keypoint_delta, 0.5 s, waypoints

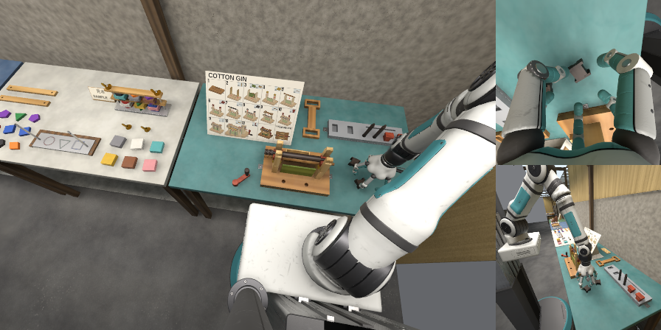R 504 844 349, 0 100 0, -98 0 -19, 68, tips 0 -37 147, 55 -18 147, 26 36 147, -27 37 147, -52 -16 147. Base. Camera 1723, 0 90 43, 100 0 0

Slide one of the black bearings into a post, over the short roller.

R498556498495500498504500500t500500500i500500500m500500500r500500500l500500500 B500500500
